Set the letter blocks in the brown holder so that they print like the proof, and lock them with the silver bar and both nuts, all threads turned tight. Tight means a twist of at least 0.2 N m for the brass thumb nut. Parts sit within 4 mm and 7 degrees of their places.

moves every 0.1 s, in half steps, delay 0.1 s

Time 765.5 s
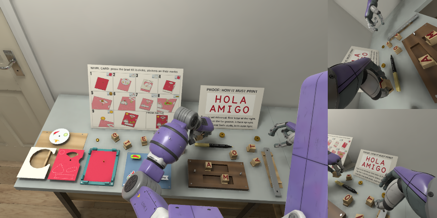C548 R623692385452587508491486599036t515521625i524572625m506572625r490541566e681617301 L549706396494597525403500478022t515473624i524436626m506436625r490457556e490674321

L519496451500586500500r500500501
L522498451499586501500
L522498451497588500500t501491498
L522498451497588500500
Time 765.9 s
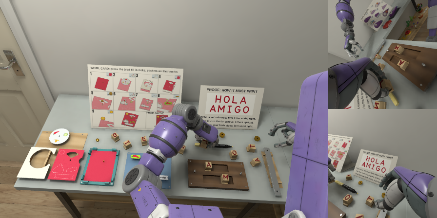C548 R623692385452587508491486599036t515521625i524572625m506572625r490541566e681617301 L554705386509596525407499538022t515473624i524437626m507436625r490457556e491670325

L521496452500586500500
L521496452500586500500
L522496454499586501500e540464536
L521498458499578501500e530452537
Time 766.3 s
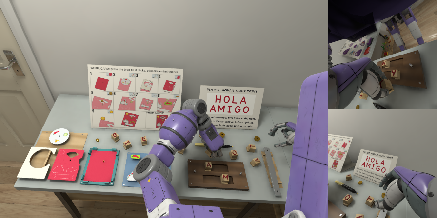C548 R623692385452587508491486599036t515521625i524572625m506572625r490541566e681617301 L559705375522596514448499585022t515473624i524437626m507436625r490457557e500666331

L518500464499568501500e525450532
R500498500 L512508472499552501500e524462522
L509520480499536501500e521480513
L504530490500520500500e514496503
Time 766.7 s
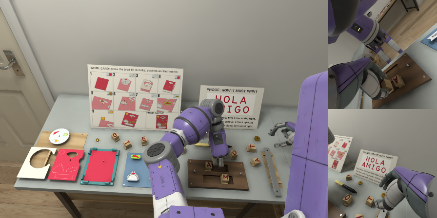C548 R623692385452587508491486599036t515521625i524572625m506572625r490541566e681618301 L562705367526597501495500600022t515473624i524437626m507436625r490457557e505657338

L501534496
L501526499
hold
L500500500
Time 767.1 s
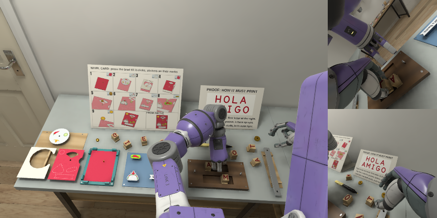C548 R623692385452587508491486599036t515521625i524572625m506572625r490541566e681618301 L563711366526597499504500600022t515473624i524437626m507436625r490457557e508657338

hold
hold
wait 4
L497500500
L494502500496498501500
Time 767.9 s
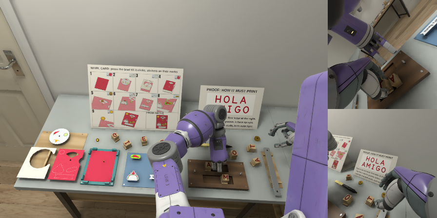C548 R623692385452587508491486599036t515521625i524572625m506572625r490541566e681618301 L563711366526597499504500600022t515473624i524437626m507436625r490457557e508657338

L494504500496496501500
L496506499
L497508500499498501500
L497510500
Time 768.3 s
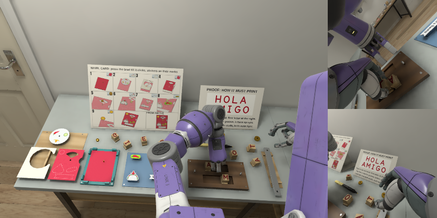C548 R623692385452587508491486599036t515521625i524572625m506572625r490541566e681618301 L562712366525597498502502600022t515473624i524437626m507436625r490457557e507657338

L500510500
L500510500
L500510500
L500512500
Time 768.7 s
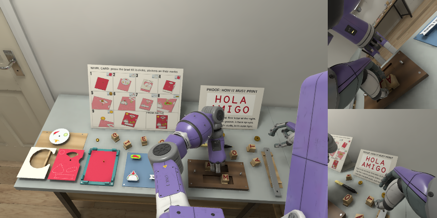C548 R623692385452587508491486599036t515521625i524572625m506572625r490541566e681618301 L562714365525597497501502600022t515473624i524437626m507436625r490457557e508658337

L500508500
L500504500
L500500500t502491498
Lr500500499
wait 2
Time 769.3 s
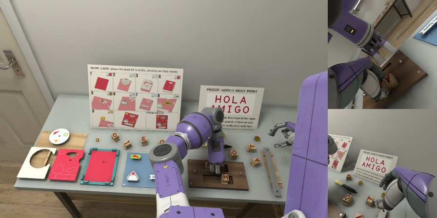C548 R623692385452587508491486599036t515521625i524572625m506572625r490541566e681618301 L562715365525597497501502600022t515473624i524437626m507436625r490457556e508658337

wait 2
Lt501495499i499503499m500502499
Lt500499500i500501500m500501500
Lt500501500i500499500m500499500
Lt500501500i500498500m500498500
Lt500502500i500498500m500498500
Lt500503500i500497500m500497500
Lt500505500i500492500m500494500r500501503
Lt501503500r500502506
Li500496499r500503507
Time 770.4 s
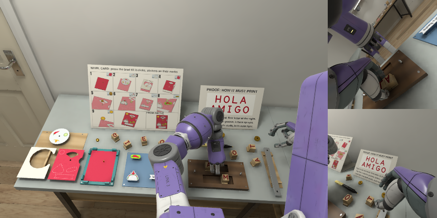C548 R623692385452587508491486599036t515521625i524572625m506572625r490541566e681618301 L562715365525597497501502600032t514478624i524431626m507431625r490457556e508659337

Lr500501506
Lr500500504
hold
Lr500500502
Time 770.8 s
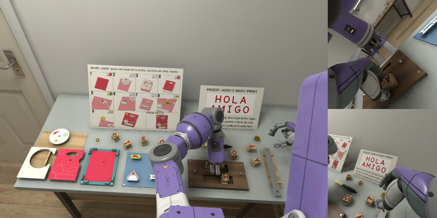C548 R623692385452587508491486599036t515521625i524572625m506572625r490541566e681618301 L562715365525597497501502600037t515479624i524428625m507428625r490460564e508659337

L500498500
L500488500
L499466501
L493448501499496499500m500499500e477476508
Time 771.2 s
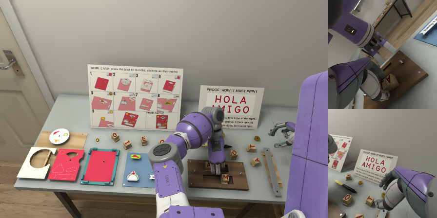C548 R623692385452587508491486599036t515521625i524572625m506572625r490541566e681618301 L562714365525597497501502600037t515479624i524427625m507428625r490460566e508658337

L479446504500486497500
L456456509500470497500
L425478514500448494500
L399496519502432493500
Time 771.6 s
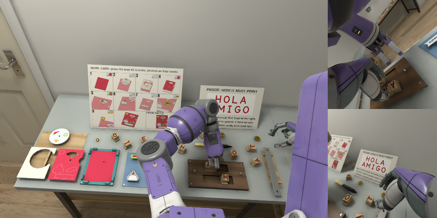C548 R623692384452587508491486599036t515521625i524572625m506572625r490541566e681617301 L556703367526596502486502599037t515479624i524427625m507427625r490460566e499655337

L381504523502420493500
L374504524504414493500e367498417
L374504524506412494500
L376502525506412494500
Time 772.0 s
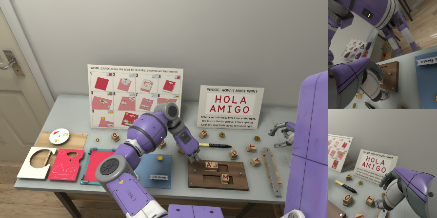C548 R623692385452587508491486599036t515521625i524572625m506572625r490541566e681617301 L531704372524595520434502575037t515479624i524427625m507427625r490460566e473656324

L378502526507412496500
L378502526509412497500
L379502525507414499500e434458417
L379504527508412500500
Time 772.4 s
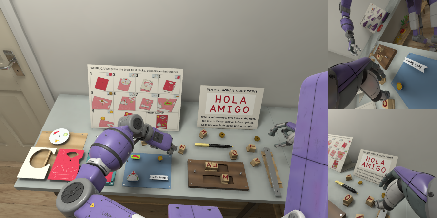C548 R623692384452587508491486599036t515521625i524572625m506572625r490541566e681617301 L508704378511593534404501528037t515479624i524427625m507427625r490460566e454652304

L382502530510414502500
L388502528508418503500
L402502525506428503500
L425506520506444503500
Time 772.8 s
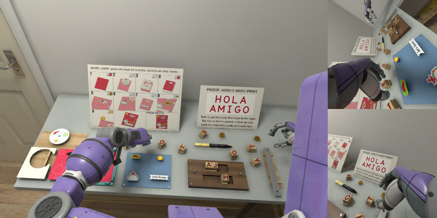C548 R623692384452587508491486599036t515521625i524572625m506572625r490541566e681618301 L479705384484591538408500460037t515479624i524427625m507427625r490460566e444643291

L452518513503464503500
L472522508501478501500
L489516505501490501500
hold
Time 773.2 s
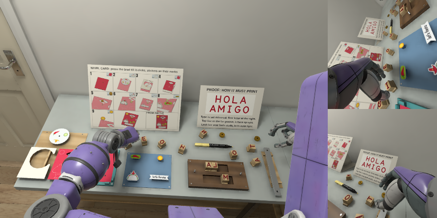C548 R623692385452587508491486599036t515521625i524572625m506572625r490541566e681618301 L469708386474590534421501439037t515479624i524427625m507427625r490460566e443642289

hold
L501500499
hold
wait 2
L505514511
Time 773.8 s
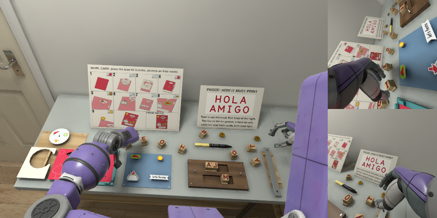C548 R623692385452587508491486599036t515521625i524572625m506572625r490541566e681618301 L469708386474590535421500439037t515479624i524427625m507427625r490460566e443642289

L508528520
L507534521
L501530518t500497500i500502500m500503500
L497528514t500495500i500507500m500505500
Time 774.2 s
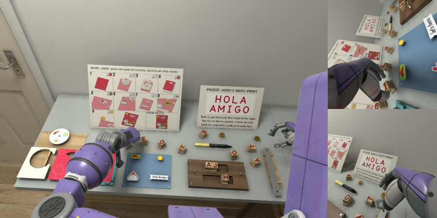C548 R623692385452587508491486599036t515521625i524572625m506572625r490541566e681618301 L470713389474590535421500439037t515479624i524427625m507427625r490460566e446646292

L494524508t500495500i500504500m500505500
L494514506t500495500i500504500m500506500
L499506501t500496500i500504500m500505500
Lt500498500i500502500m500501500
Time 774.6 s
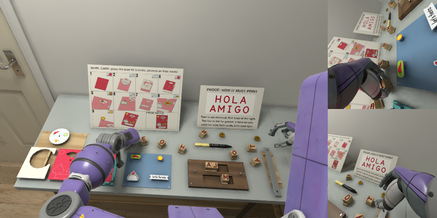C548 R623692385452587508491486599036t515521625i524572625m506572625r490541566e681618301 L470717391474590535421500439027t515474624i524432625m507432626r490460566e447650294

Lt500490497i499503499m499504498r500500499
Lt502480494i499507498m499509496r500500497
Lt502478492i498510497m499511495
L500494500t502480494r500500497
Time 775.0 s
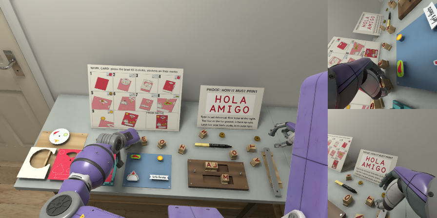C548 R623692385452587508491486599036t515521625i524572625m506572625r490541566e681618301 L470717392474590535421500439022t515471624i524434625m506435625r490460565e448650294

L503474500500502500500i499511497m500511496r500500497
L507452499500506500500r500500497
L526448489500518500500t501481494i499510497r500500497
L547460477499534501500t501482494m499510496r500499497
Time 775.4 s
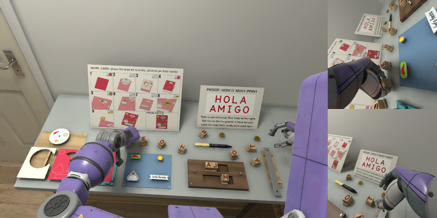C548 R623692385452587508491486599036t515521625i524572625m506572625r490541566e681618301 L470712392474590535419500441021t516471624i524435625m507435625r490460561e447648293

L574478465499554501500t501483495i499508498m499509497
L593490458500568500500t501484495m499508497r500499498e503502506
L604498452499576499500r500499498e511512517
L613498450499584499500t501485496i499508498e519522529
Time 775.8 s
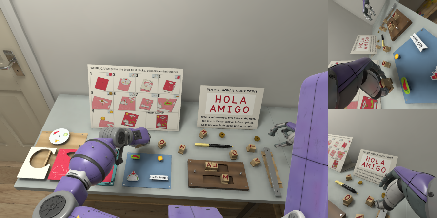C548 R623692384452587508491486599036t515521625i524572625m506572625r490541566e681618301 L482707386484590541406499465021t515471624i524435625m506435625r490459558e446646293

L616498450499586499500i499507498r500499499
L616498450499586499500t501486496
L617496451499586499500
L620496451500586500500m500507497
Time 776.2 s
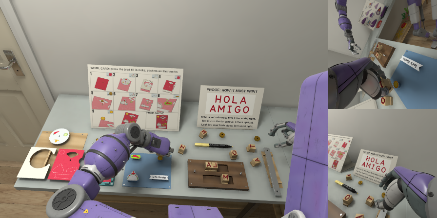C548 R623692384452587508491486599036t515521625i524572625m506572625r490541566e681617301 L509706375513590542405500531021t515471624i524435625m506435625r490457556e451651300

L618498453500584500500
L618498453499586501500e578524581
L617496454497586500500e589518584
L615496456497582500500e600514581
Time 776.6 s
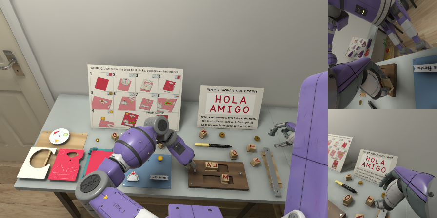C548 R623692385452587508491486599036t515521625i524572625m506572625r490541566e681618301 L534706364535590527440499580021t515471624i524435625m506435625r490457556e464658314

L601498461499572501500
L591498465500564500500
L570508474500548500500
L547520483500532500500
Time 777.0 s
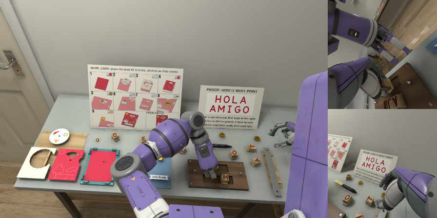C548 R623692385452587508491486599036t515521625i524572625m506572625r490541566e681618301 L554705356543590507485500599021t515471624i524435625m506435625r490457556e484661329

L523532492500516500500
L507536496
L501524499
L500508500
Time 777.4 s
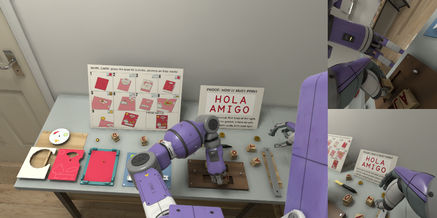C548 R623692385452587508491486599036t515521625i524572625m506572625r490541566e681618301 L563711352543590497506500600021t515471624i524435625m506435625r490457556e493663331

hold
hold
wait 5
L503502500
L506502500501502504500
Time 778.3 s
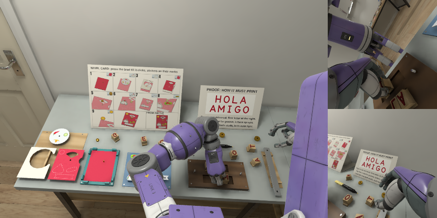C548 R623692385452587508491486599036t515521625i524572625m506572625r490541566e681618301 L563712352543590498505500600021t515471624i524435625m506435625r490457556e493663331

L508504500
L506506500503502503500
L504510499
L501510499
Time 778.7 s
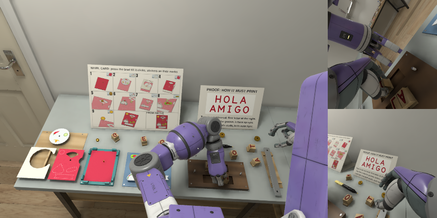C548 R623692385452587508491486599036t515521625i524572625m506572625r490541566e681618301 L564713353541591498506499600021t515471624i524435625m506435625r490457556e494663331

L500512500
L500512500
L500512500
L500510500
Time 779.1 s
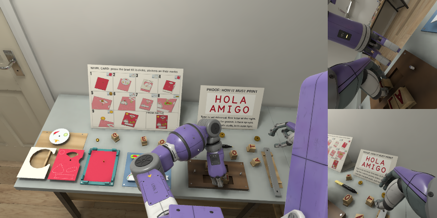C548 R623692385452587508491486599036t515521625i524572625m506572625r490541566e681618301 L564715352541591498506499600021t515471624i524435625m506435625r490457556e495664331

L500508500
L500500500
Lt501484495i499507498m500507498
hold
hold
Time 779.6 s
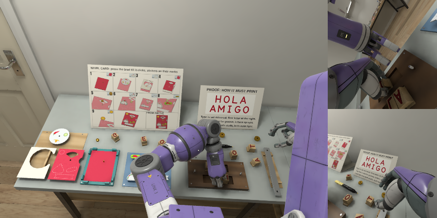C548 R623692385452587508491486599036t515521625i524572625m506572625r490541566e681618301 L564716353541591498507499600021t515471624i524435625m507435625r490457556e495665331

hold
hold
Lt500488496i499506498m500506498
Lt500495499i500502499m500502499
L500500500t500501500i500499500m500499500
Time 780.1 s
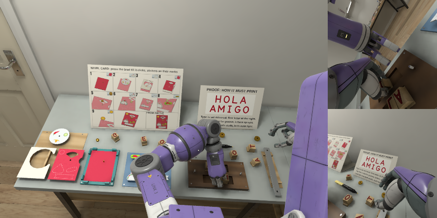C548 R623692385452587508491486599036t515521625i524572625m506572625r490541566e681618301 L564715352541591498507499600021t515471624i524435625m507435625r490457556e495664331

Lt500501500
Lt500501500i500498500m500498500
Lt500502500i500497500m500498500
Lt500503500i500497500m500497500
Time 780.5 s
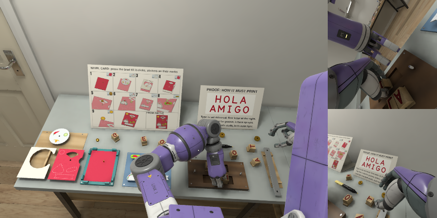C548 R623692385452587508491486599036t515521625i524572625m506572625r490541566e681618301 L564715352541591498506499600026t515473624i524433625m507433625r490457556e495665331

Lt500502500i500499500
Lt500502500i500499500m500498500r500501504
Lr500502506
Lr500502507
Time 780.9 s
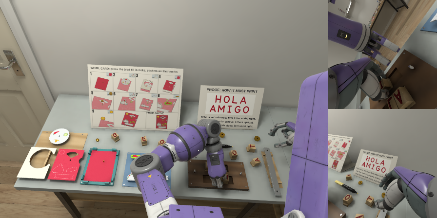C548 R623692385452587508491486599036t515521625i524572625m506572625r490541566e681618301 L564715352541591498506499600031t515476624i524430625m507430625r490458558e495664331

Lr500501505
L500496500r500500504
L500476500r500500502
L500454500499498501500t500503500i500497500m499497500
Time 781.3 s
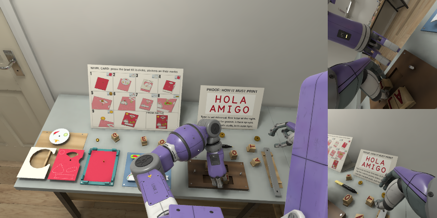C548 R623692385452587508491486599036t515521625i524572625m506572625r490541566e681618301 L564715352541591498506499600032t515476624i524430625m507430625r490459565e495664331

L503444503500490503500
L507448504500480506500
L510468507498462510500
L512488513497444514500
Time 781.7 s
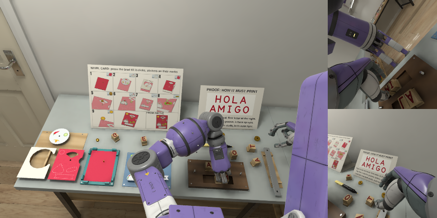C548 R623692385452587508491486599036t515521625i524572625m506572625r490541566e681618301 L565705353539592501499499600037t515479624i524427625m506427625r490460566e493661332

L517498517495428518500
L519500517493422518500e482500493
L521500519490418518500e483498494
L519500520487418518500
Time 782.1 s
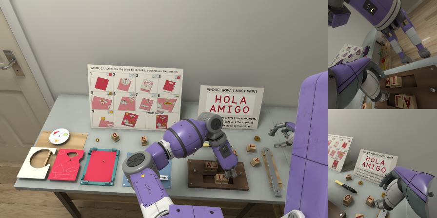C548 R623692384452587508491486599036t515521625i524572625m506572625r490541566e681618301 L568704357521597514447499585037t514479624i524427625m506427625r490460566e490662331

L519502523484418515500
L519500523483416511500
L519500523480418508500
L518500524479418507500
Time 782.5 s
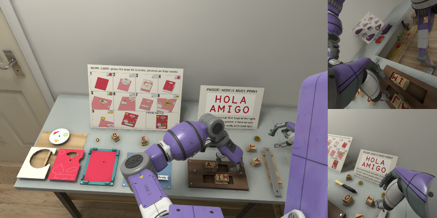C548 R623692385452587508491486599036t515521625i524572625m506572625r490541566e681618301 L571704361505599511412499547037t515479624i524427625m506427625r490460566e488662330

L516502526479418504500
L515502524480416500500
L515500524479416495500
L514500523479416493500e496512490
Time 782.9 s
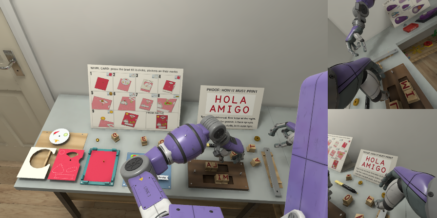C548 R623692385452587508491486599036t515521625i524572625m506572625r490541566e681618301 L574704367500600495402499482037t515479624i524427625m506427625r490460566e488664329

L514502523480418491500
L514502523483418488500
L512502521485416484500
L511502520486416483500
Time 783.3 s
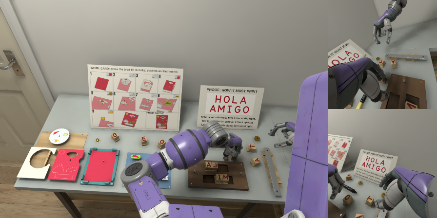C548 R623692385452587508491486599036t515521625i524572625m506572625r490541566e681618301 L578704371514598485429499430038t515479624i524427625m506427625r490460566e489668326

L512502519490418481500
L514502517493422481500
L511502514496428482500
L508504511497440486500
